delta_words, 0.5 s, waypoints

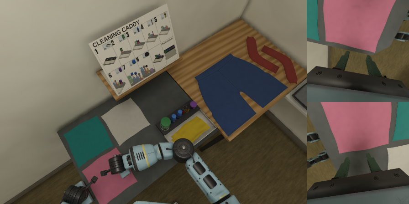R -163 1085 73, 0 100 1, -60 -1 80, 49. L -335 1087 -55, 0 100 0, 60 0 -80, 50. Base. Camera 1210, 0 92 40, 100 0 0

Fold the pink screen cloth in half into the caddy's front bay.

R left 11 down 111 away 23 tipnear 1 cw 1 L left 17 down 111 away 25 cw 1 B500500500
